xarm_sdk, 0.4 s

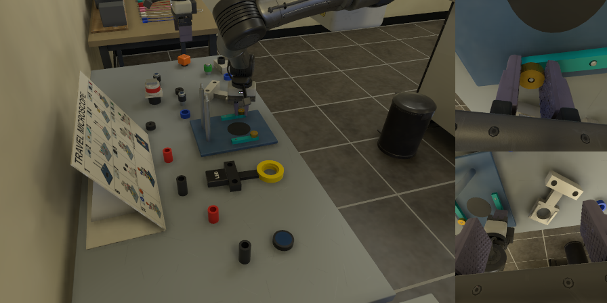R 489 -84 297, 0 0 -100, 0 -100 0, 94. L 325 45 44, 0 0 -100, 94 -33 0, 23. Base. Camera 645 1016 694, -21 -74 -64, -96 27 -1
right.set_servo_cartesian([488.9, -84.2, 296.6, 179.9, 0.0, 0.0])
right.set_gripper_position(850)
left.set_servo_cartesian([324.9, 45.0, 43.6, -179.9, 0.0, 70.5])
left.set_gripper_position(205)
base.move(0.0, 0.0, 0.0)

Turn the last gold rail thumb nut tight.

right.set_servo_cartesian([488.6, -83.5, 296.3, 180.0, 0.0, 0.0])
left.set_servo_cartesian([324.2, 46.3, 43.6, -179.9, 0.0, 70.9])
left.set_gripper_position(341)
base.move(0.0, 0.1, 0.0)
